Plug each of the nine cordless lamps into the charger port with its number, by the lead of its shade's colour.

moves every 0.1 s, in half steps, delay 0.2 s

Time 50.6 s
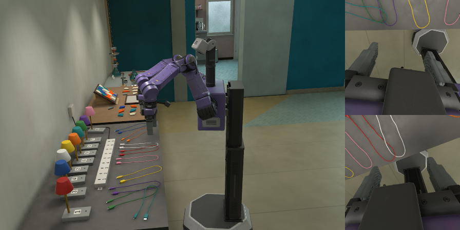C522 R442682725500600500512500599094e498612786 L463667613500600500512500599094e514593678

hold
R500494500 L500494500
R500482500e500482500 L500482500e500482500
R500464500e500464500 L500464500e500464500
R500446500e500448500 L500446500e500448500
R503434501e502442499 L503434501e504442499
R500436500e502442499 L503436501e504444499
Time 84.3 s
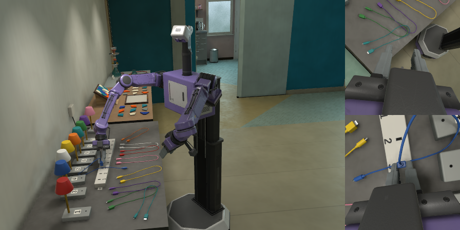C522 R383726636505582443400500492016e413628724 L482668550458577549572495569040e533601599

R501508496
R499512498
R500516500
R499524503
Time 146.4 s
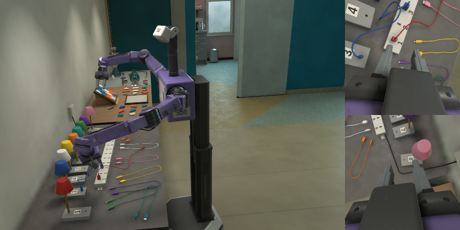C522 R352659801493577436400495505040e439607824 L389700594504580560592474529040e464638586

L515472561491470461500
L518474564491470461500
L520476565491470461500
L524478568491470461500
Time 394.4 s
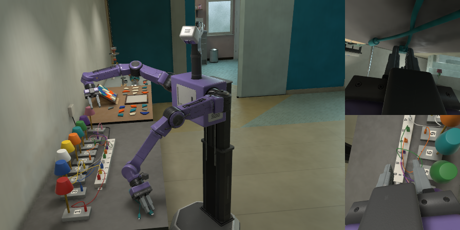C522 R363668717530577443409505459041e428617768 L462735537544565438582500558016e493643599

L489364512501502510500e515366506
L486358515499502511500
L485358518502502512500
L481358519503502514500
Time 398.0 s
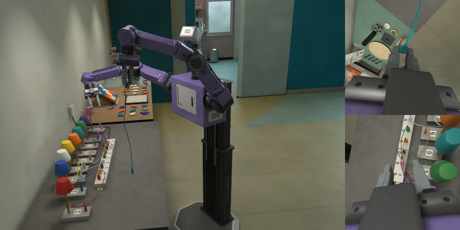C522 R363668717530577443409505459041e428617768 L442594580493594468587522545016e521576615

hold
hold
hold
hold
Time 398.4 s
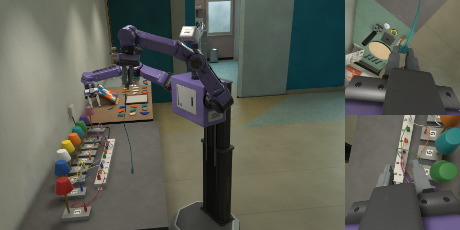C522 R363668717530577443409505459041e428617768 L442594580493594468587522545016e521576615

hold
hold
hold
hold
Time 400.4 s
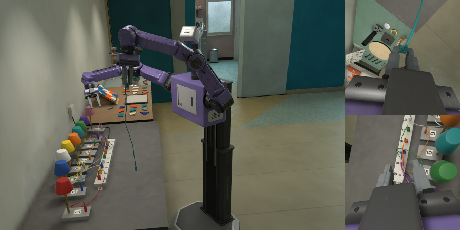C522 R363668717530577443409505459041e428617768 L442594580493594468587522545016e521576615

hold
hold
hold
hold
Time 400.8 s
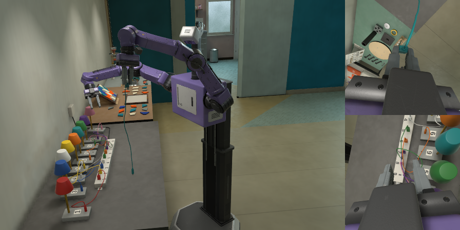C522 R363668717530577443409505459041e428617768 L442594580493594468587522545016e521576615

hold
hold
hold
hold
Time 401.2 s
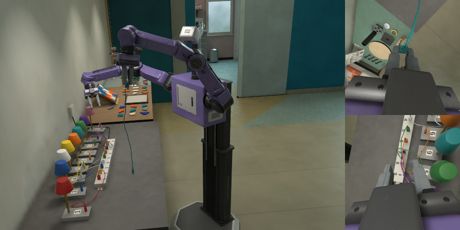C522 R363668717530577443409505459041e428617768 L442594580493594468587522545016e521576615

hold
hold
hold
hold
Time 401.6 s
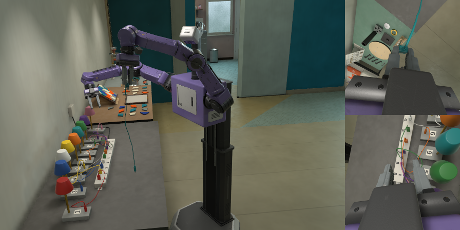C522 R363668717530577443409505459041e428617768 L442594580493594468587522545016e521576615

hold
hold
hold
hold
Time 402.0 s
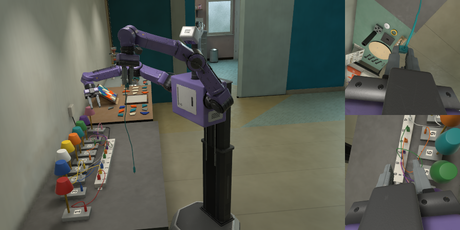C522 R363668717530577443409505459041e428617768 L442594580493594468587522545016e521576615

hold
hold
B500500498
B500500491
B500500480
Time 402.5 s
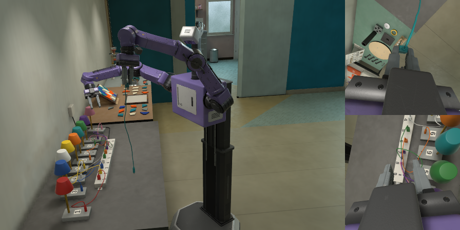C522 R363668717530577443409505459041e428617768 L442594580493594468587522545016e521576615

R501500504 B500500468
L498498507 B500500458
R500500506 B500500449
R499500504 B500500440
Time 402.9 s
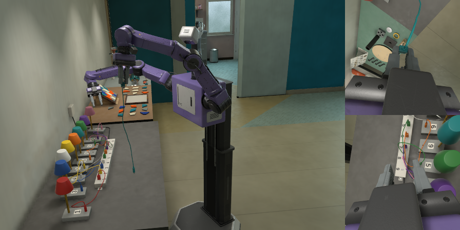C522 R366668731525577441406505466041e435617777 L433594587490595469590522538016e514576616

B500500433
L500500500 B500500426
R503500501 L501500502 B500500422
B500500418
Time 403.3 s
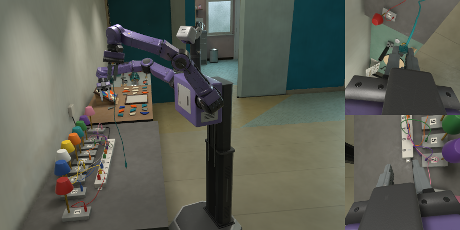C522 R374668758516577438402505482041e446617790 L418594606486595471595522523016e504576621

R503500503 B500500416
B501500414
B501500415
L500498500502502499500 B500500417
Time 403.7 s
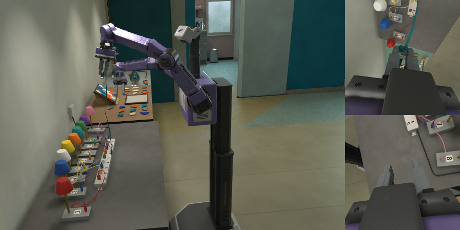C522 R397668799499577436400505508041e478617812 L399594641478594475598522498016e485576633

L499500498 B500500420
B500500425
B500500431
R499498498 B500500439
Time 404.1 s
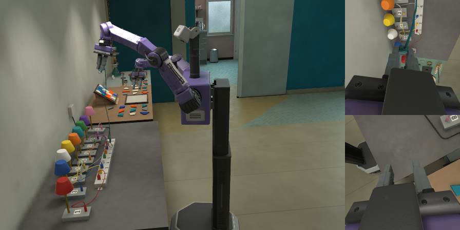C522 R421668826486577437404505528041e500617821 L391594670474595481595521477016e475577644

R499498496 B500500447
R497498497 L501500496 B500500457
B500500466
B501500477
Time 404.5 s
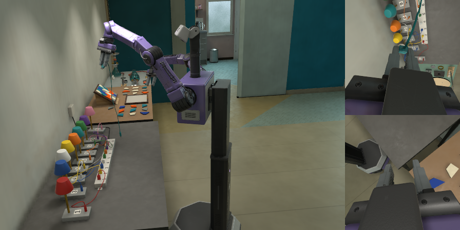C522 R446668843475577441410505544041e524617826 L389594695471595486590521461016e467577656

R497500497 L498500494500498500500 B501500488
R494500496
hold
hold
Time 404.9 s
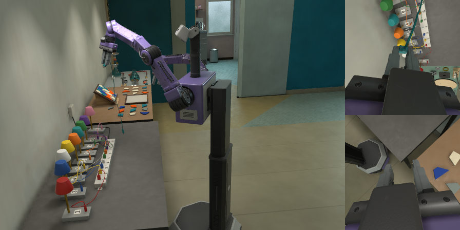C522 R454668848472577442413505549041e533617826 L390594704471595487588521457016e464576661

L501498497
hold
hold
hold
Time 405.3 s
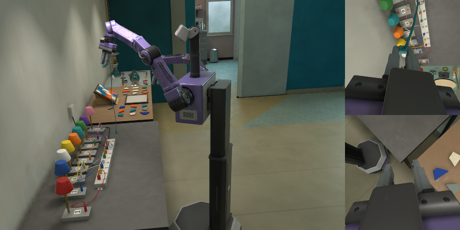C522 R453668848472577442413505549041e533617826 L389594703471595487588521457016e464576661

hold
hold
hold
hold
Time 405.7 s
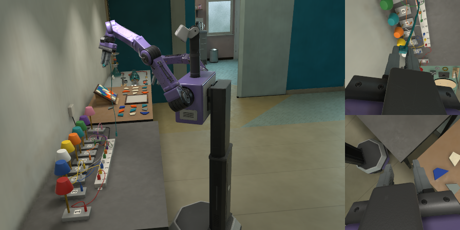C522 R453668848472577442413505549041e533617826 L389594703471595487588521457016e464576661

hold
hold
hold
hold
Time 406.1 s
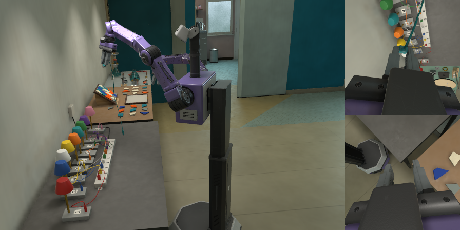C522 R453668848472577442413505549041e533617826 L389594703471595487588521457016e464576661

hold
hold
hold
hold
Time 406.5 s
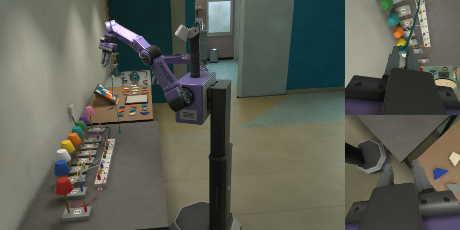C522 R453668848472577442413505549041e533617826 L389594703471595487588521457016e464576661

hold
hold
hold
hold
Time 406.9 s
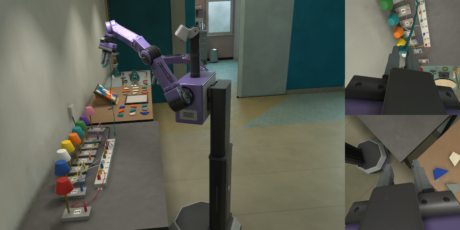C522 R453668848472577442413505549041e533617826 L389594703471595487588521457016e464576661

hold
hold
hold
hold
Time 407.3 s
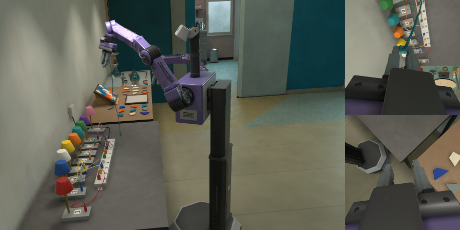C522 R453668848472577442413505549041e533617826 L389594703471595487588521457016e464576661

hold
hold
hold
hold
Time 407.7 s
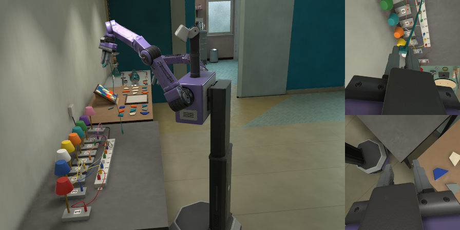C522 R453668848472577442413505549041e533617826 L389594703471595487588521457016e464576661

hold
hold
hold
hold
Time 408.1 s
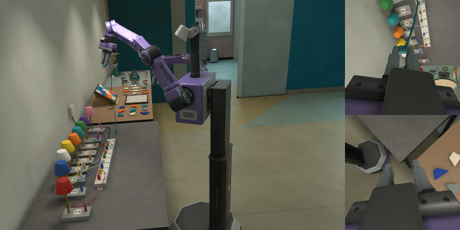C522 R453668848472577442413505549041e533617826 L389594703471595487588521457016e464576661

hold
hold
hold
L503502503
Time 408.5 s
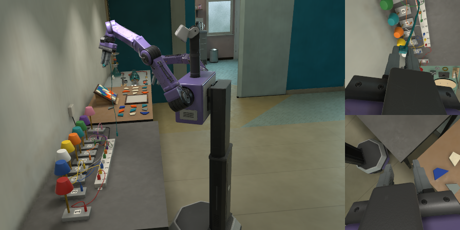C522 R453668848472577442413505549041e533617826 L389594703471595487588521457016e464576661

L519512519502504495500
L537528540504506488500
L557552561510508480500
L568576574515508471500
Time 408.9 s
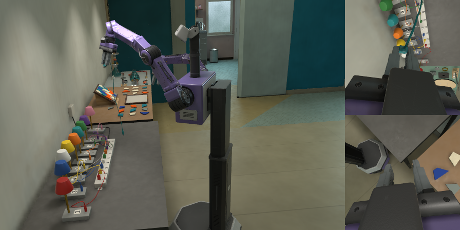C522 R453668848472577442413505549041e533617826 L391595704472595488588521456016e465576661

L562600569523504469500
L550616559527498467500
L529628541530490471500
L512634528533482474500
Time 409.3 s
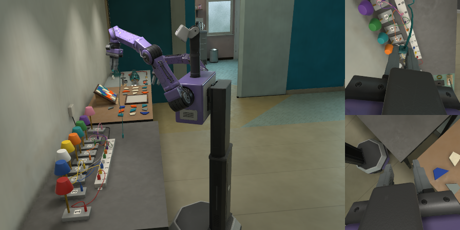C522 R453668848472577442413505549041e533617826 L401608716486599497588511455016e466575660

L492636520533478478500
L478636516532474483500
L464632512531472487500
L450628509531472491500
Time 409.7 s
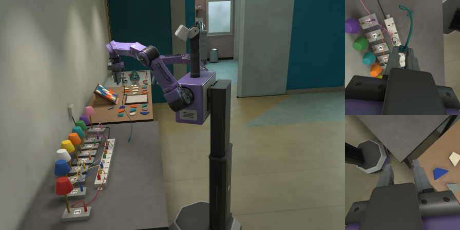C522 R453668848472577442413505549041e533617826 L403630721500599514593505465016e462576654

L441624506530472496500
L433620502531474498500
L435620501532476500500
L437622501531478498500
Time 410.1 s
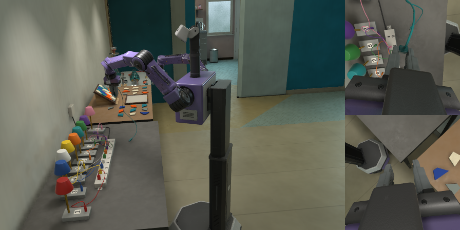C522 R453668848472577442413505549041e533617826 L395651723502595530598504480016e455581649

L444626498529480498500
L454630497527482497500
L465632495527482497500
L471634495525484498500
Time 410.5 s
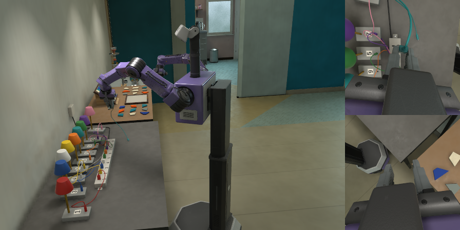C522 R453668848472577442413505549041e533617826 L385671723499589546600505493016e445590645

L477634493522484497500
L481636494520486497500
L483638495518488496500
L488638496516490497500
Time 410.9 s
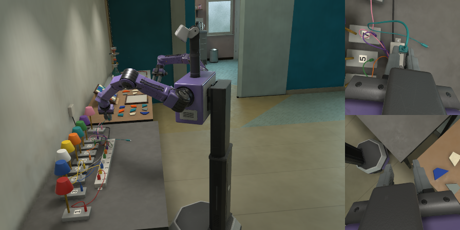C522 R453668848472577442413505549041e533617826 L381695723496581559600502504016e434607640

L492632496512494498500
L494620496508496499500
L497594497
L499566498503498501500
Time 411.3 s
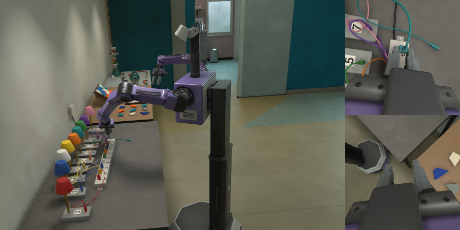C522 R453668848472577442413505549041e533617826 L379717722495576564600500508016e428625638

L495538498
L490520497
L484506497
L485500499
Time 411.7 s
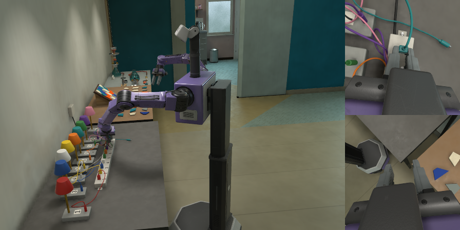C522 R453668848472577442413505549041e533617826 L379725722494576565600500508016e427631639

L487496500
L494496500
hold
hold
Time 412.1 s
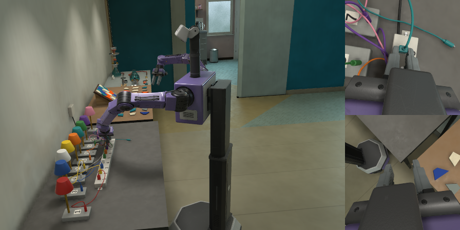C522 R453668848472577442413505549041e533617826 L376726722494576565600500508016e427633640

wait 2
L498502501
L498506501
L500508500
L500510500
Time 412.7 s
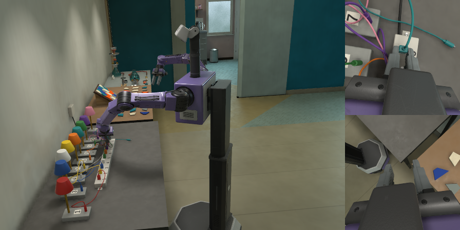C522 R453668848472577442413505549041e533617826 L376726722494576565600500509016e427633640

L500514500
L500518500
L500522500
L502526499
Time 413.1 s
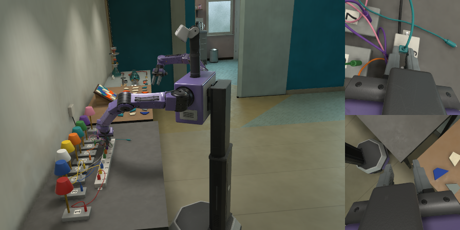C522 R453668848472577442413505549041e533617826 L376728722494576565600500509016e427635640

L500534500
L499536498
hold
hold
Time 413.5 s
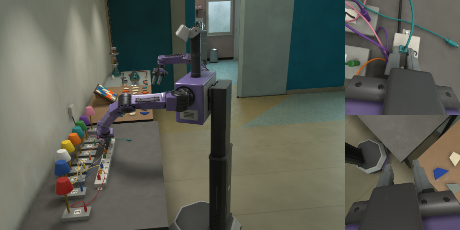C522 R454667848472577442413505549041e533617826 L376729722494575566600501509016e427637640

L499524498
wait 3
L499514498
L499506498496500499524
L499504498
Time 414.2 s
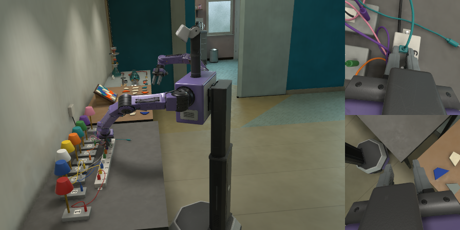C522 R454668848472577442413505549041e533617826 L376730722494575566600501509016e427638640

L498500501497500499500
L501500502
L502498499
R502500495500504494500 L502482487
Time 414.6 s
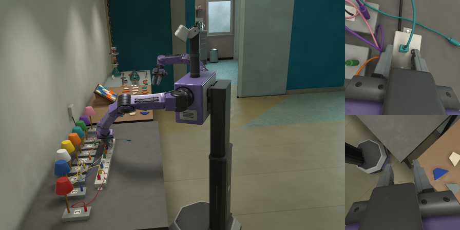C522 R453668848472577442413505549041e533617826 L376730722494576565600500509040e427637641

R503502490502510487500 L502462468
R504504480503516478500 L504434444
R505504473505522473500 L505412424
R507504466506526468500 L506396413
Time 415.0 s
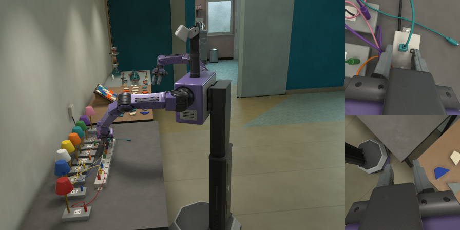C522 R453668847473577443414507550041e533616826 L376728720494576565600500509040e427634639

R507506466507528466500 L506390409500500500500
R506508462507528466500 L505388411
R503510461507528466500 L503390410497502499500
R501512453507528466500 L500394407495504498500
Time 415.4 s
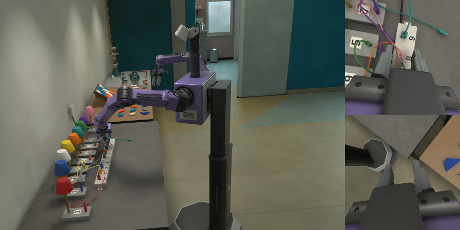C522 R454669843479583448424519562041e535612825 L377712707494576565600500509040e431621626

R499516449507528466500 L498398401492506496500
R497516442505528466500 L494410392490512495500
R495518438505528466500 L495424381489516493500e537470455
R495520430505528466500 L493440371491520493500e531488455
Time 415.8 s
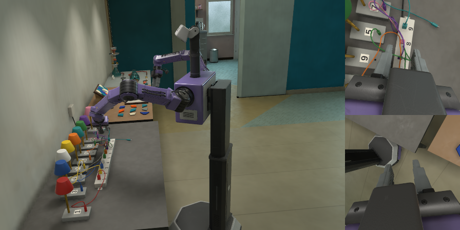C522 R454671835488588454440530574041e534607823 L377695692495577564600500508040e438610614

R493522424507528466500 L496450366495522491500e527502455
R494522422505526466500 L497456363497522492500
R495520424506524468500 L498458361502522493500
R495516438504520475500 L496454362504520494500
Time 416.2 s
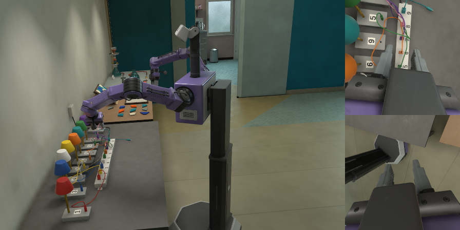C522 R454674824499591459459537583041e530601819 L376683672503580560600497498040e444607606

R498512456502514482500 L494450367507518495500
R498506475 L492448374506516498500
L492448384506514500500
L491458408
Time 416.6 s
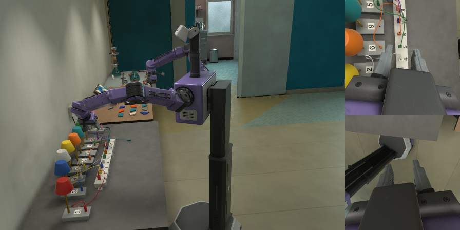C522 R453677813509592461477540589041e523596814 L375675647513578561599494486040e448611598

L493470432503506501500
L495484461
hold
hold
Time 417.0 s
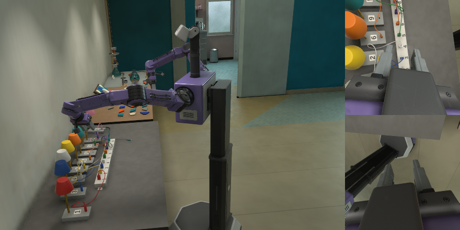C522 R453677812509591461478541589041e523596814 L374669634516576562598495481040e448612597

hold
hold
B501500504
B505500515
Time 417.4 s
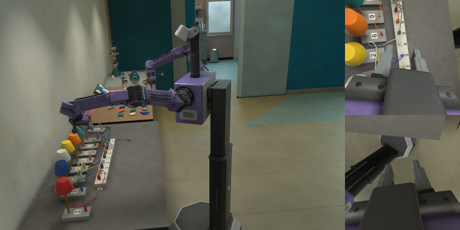C522 R452677812509591460478541589041e523596814 L374668631516577562598495480040e448613597

L500500500 B511500532
R497502497 L499502496 B517501549
R492502496 B521501562
L497504492 B524501569
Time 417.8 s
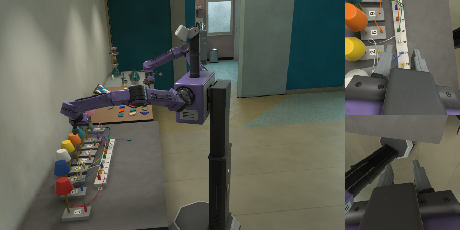C522 R447677810511591461474541588041e516596814 L375667626514577563599495484040e450613594

B525502572
B525502572
B522501566
B519501553
